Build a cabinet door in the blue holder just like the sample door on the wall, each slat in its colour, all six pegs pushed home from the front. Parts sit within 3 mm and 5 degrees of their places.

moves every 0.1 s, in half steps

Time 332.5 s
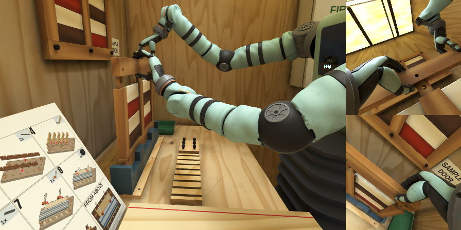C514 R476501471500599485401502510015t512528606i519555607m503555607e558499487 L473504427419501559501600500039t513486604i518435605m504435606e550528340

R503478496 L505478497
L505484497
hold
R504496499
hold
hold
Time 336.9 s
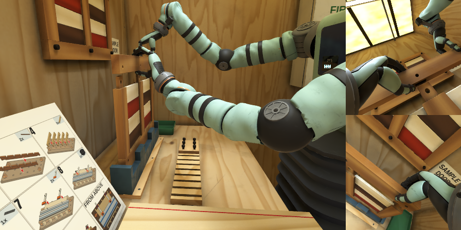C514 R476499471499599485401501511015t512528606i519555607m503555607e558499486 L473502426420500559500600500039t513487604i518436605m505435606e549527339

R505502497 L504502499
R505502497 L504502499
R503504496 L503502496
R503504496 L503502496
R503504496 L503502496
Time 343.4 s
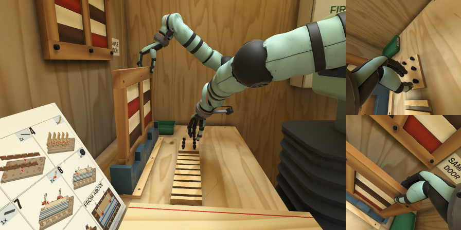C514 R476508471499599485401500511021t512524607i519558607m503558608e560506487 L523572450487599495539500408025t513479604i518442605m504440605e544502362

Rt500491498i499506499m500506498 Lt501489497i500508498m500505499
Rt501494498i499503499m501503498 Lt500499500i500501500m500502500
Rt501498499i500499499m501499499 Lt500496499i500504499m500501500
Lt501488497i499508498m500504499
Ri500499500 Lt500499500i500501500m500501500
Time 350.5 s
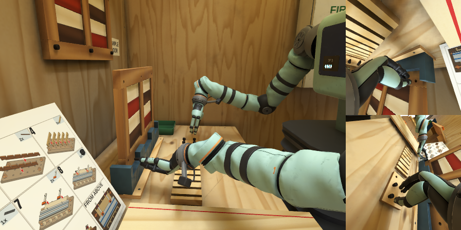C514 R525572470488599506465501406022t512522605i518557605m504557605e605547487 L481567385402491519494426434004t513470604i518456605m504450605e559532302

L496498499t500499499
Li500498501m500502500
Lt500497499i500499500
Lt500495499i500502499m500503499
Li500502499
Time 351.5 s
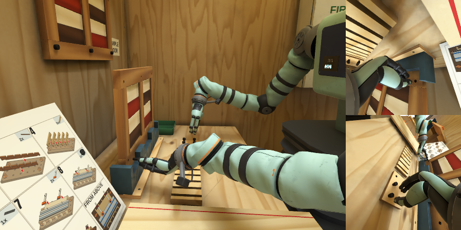C514 R524572470488599506465501406022t512522605i518557605m504557605e605547487 L481567385402491520494426433004t513470605i518455604m503450605e559533303

Lm500503499
R502504498 L499500494501504506500t499497499m500502499
R502516498 L492506488502512514500
R503524496500500502500 L490506488502514514500
R503526496 L491502492501508508500
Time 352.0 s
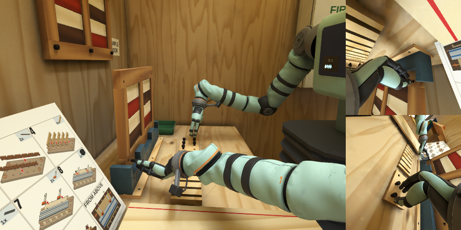C514 R524576470487599505465500406022t512522605i518557605m504557605e605548486 L479568384405483526495426433004t513469604i518455604m503450605e562535303

R502524498 L490500498m501503499
R502520498 L488498500
R502512500 L488496500
L488496500
L490496500
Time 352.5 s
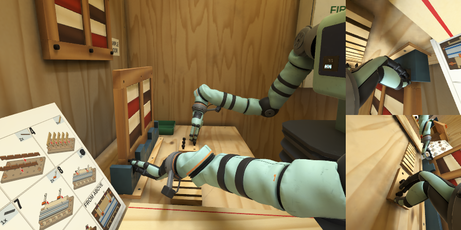C514 R524581470487599505465500406022t512522605i518557605m504557605e606550484 L475569384405482527495426433002t513468604i518455604m504451605e560535305

L492496501
R502496498 Lt501498499
L498496500
Lt500499500
hold
hold
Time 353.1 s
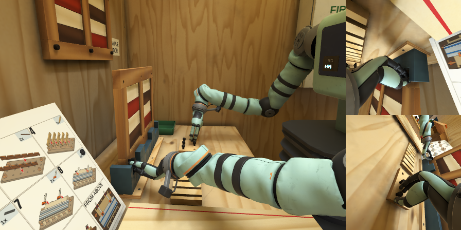C514 R525581470487599505465501406022t512522605i518557605m504557605e606550484 L474569384405483527495426433001t513467604i518455604m504452605e559534306

Rt500507500i500496500m500495500 L502496498m499500500
Lt499504500i500495501m499497500
Rt500507500i500495500m500494500 Lt499509501i500491501m500494500
Ri500495500m500495500 Lt499510501i500490501m500494500
Ri500495500 Li500491501
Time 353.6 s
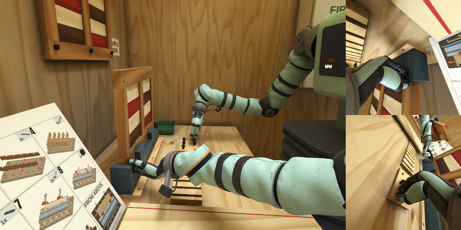C514 R525580470487599505465501406009t512529605i518551605m504550606e606550484 L474568384405482527495426433014t512475604i517450604m503446605e559534305

Rt501505498i500498499m500498499 Li500491501
Rt501508498i500498499 Li500491501
Rt501506498i500500499 Li501491501
Rt500507498i500497499m500497499 L506502499i501490502
Ri499496499m500496498 L516502499i501490502
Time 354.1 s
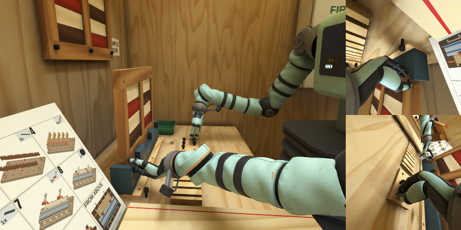C514 R525581470487599505465501406006t513531604i518550605m504550606e606550484 L475568384405482527495426433019t512477605i517446605m503445605e559534305

L525498498i501490502
L529488497i501494501
Rt500505498i500497499m500497499 L525478496i500501500
L513472498i500505499
L504474499i500506499
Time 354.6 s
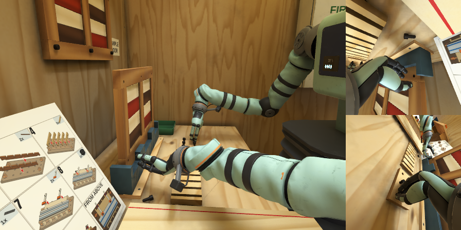C514 R525580470487599505465501406006t513531604i518550605m503550605e606550484 L480564383405483527495426433021t512477605i518442606m503445605e561533301

hold
hold
L502496500
hold
Lt500501500i499499500
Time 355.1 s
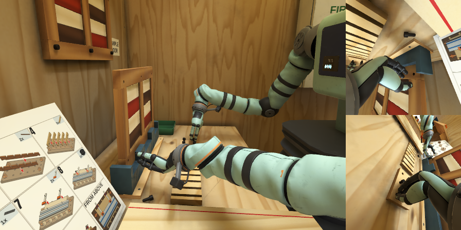C514 R525581470487599505465501406006t513531604i518549605m503550605e606550484 L480563383405483527495426433020t512477605i518444605m503445605e560532300

Lt500508501i499490502m500506497
Lt500519502i497478502m501518480
Lt500528500i496472499m502518466
Rt499505499 Lt501525497i496478496m501510466
Lm501501479
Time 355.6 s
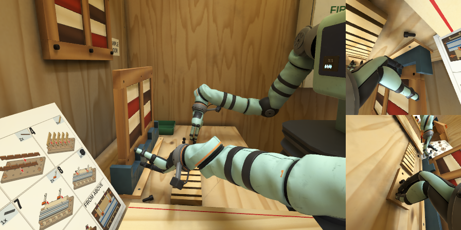C514 R525581470487599505465501406006t512530604i518549605m503549605e606550484 L480563383405483527495426433055t513506605i513414605m505464568e560532300

Lm500500491
Lm500500496
hold
R502488498 L502496498503498496500t500490501i500505501
R502472498 L505496497510492490500t500484501i500511501
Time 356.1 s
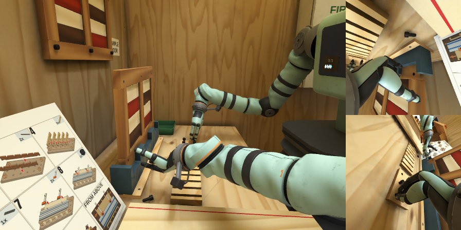C514 R525579470487599505465501406006t512530604i518549605m503550605e606549484 L480563383404484525494427432053t513505604i513415605m505463562e560532300

R500466498502500502500e493494505 L509496493515486482500t500485501i500512501
R496470497505502507500e496500497 L511496494520482479500t500488500i500513500
R491478492512504512500e500506490 L511496494520480477500t500487500i500513500
R488482488521504518500e505512481 L510498491520482477500t500487500i500513500
R486484487525504522500 L509498493520482477500t500489500i500512500
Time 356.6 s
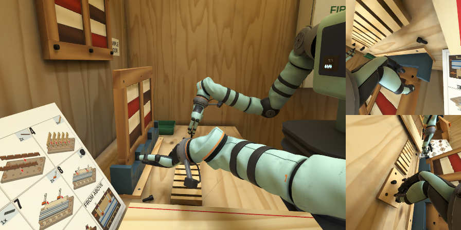C514 R522573469476596518463508408006t512530604i518549605m503550605e607550483 L482564381400502507493442419022t513484605i513436605m505463562e562534300

R486484487526506525500 L509498493520480477500t500499500i500502500
R486486487529506523500 L511500494520482477500t500495499i500506499m500500498
R486486489531504523500t500507498m501496499 L511500494520482477500t500498500i500504500m500500501
R485488491531502521500 L511500496520482477500t500498500i500503500m500500501
R487488492531500519500t500507498m500496498 L509500495520480477500t500495499i501506499m500500499
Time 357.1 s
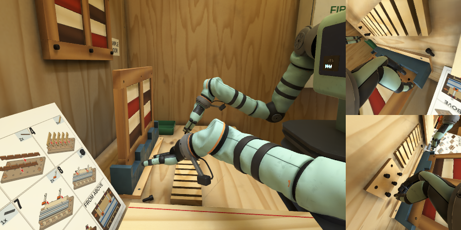C514 R516569467458580543456524413006t512531604i518549605m504550606e609554476 L485565379403524492498460408014t513479604i513442605m505464562e565537302

R489490494531498519500 L507500493520480477500t499500500i500501500m500499500
R489492496533496520500 L509502493518482477500t500496499i500503499m500500499
R488492498533494520500t500506498e510506491 L509504495518482477500t500502501i499498501m500500501
R490492500532492518500m501495498 L507504495520480479500
R489492502532490516500 L507504495520480479500
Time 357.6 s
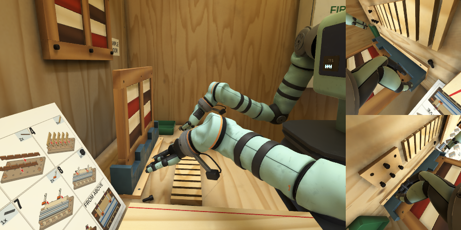C514 R512567467443555561455542421005t512531604i518549605m503550606e612555474 L487568377414547481509478403013t513479605i513442606m505464562e567541304

R489494504532486516500t499506498 L505504495518480477500t500501500
R489496506530482513500t499507498 L505506497518480477500
R488498508528480513500 L503508496520480477500
R486498510526478513500 L503508496520480477500
R486496512524476512500 L501506494518480479500
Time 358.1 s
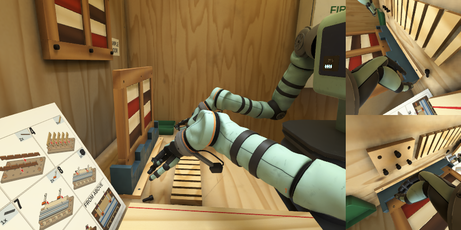C514 R508566469427530561462557427005t512531604i518549605m504550606e613552482 L488571376431569477524492403014t513479605i513442606m505464562e569543308

R487496514522472512500t500506498 L499508494518480479500
R487500514520470512500 L499510496518480479500
R485500516518470511500i500499500 L499514496515484482500
R483500517516470511500 L498522498510490488500
R483500515514468511500 L499522496505494495500
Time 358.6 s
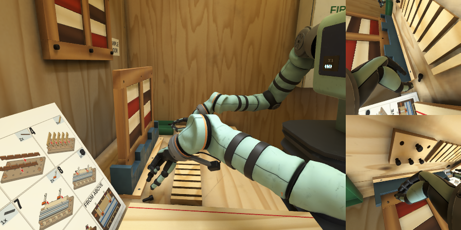C514 R502566473410511542476567430005t512531604i518549605m504550606e614543495 L487577375447582478537499407014t513479605i513442606m505464562e569545312

R481500515514466511500t499505498m500496498 L500510498502498498500
R479500519512466512500
R479502519510466512500
R477502518510466514500t499506498i500498499m500495497
R475502518508466514500t500507498m500494498
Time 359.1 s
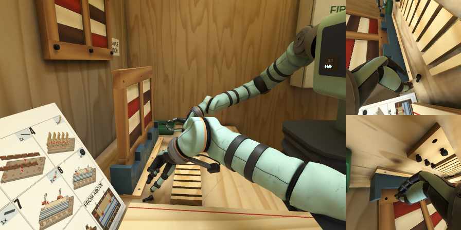C514 R495567477401496512489573432005t512531604i518549605m503550605e607527508 L487577375447582478537500407014t513479605i513442606m505464562e569545312

R473500518506472511500
R469498517505482507500
R474496510504490503500
hold
R500496498500498500500
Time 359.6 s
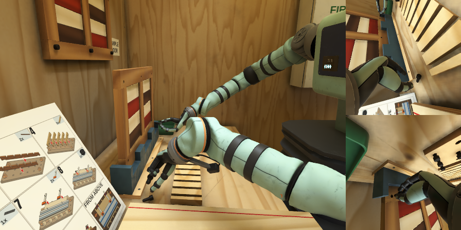C514 R489567480400491499494574433005t512531604i518549604m503550606e596516511 L487578375447582478537500407014t513479605i513442606m505464562e569545312

R503496496
hold
R498496498500500498500 L503504496
R494496497501502496500 L503518496
R490494498 L503526496502502500500
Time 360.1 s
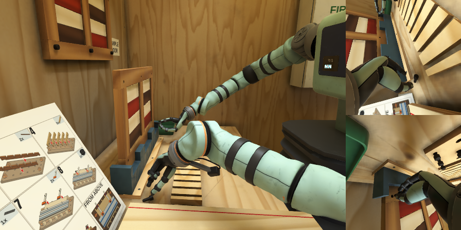C514 R488567480400492500495574433005t512531604i518549604m503550606e595515511 L487580375447582479537500407014t513479605i513442606m505464562e570545312

R490496498 L503528496
R490496498 L502524498
R490494498 L502518498
R490496500 L502510498
R486496500
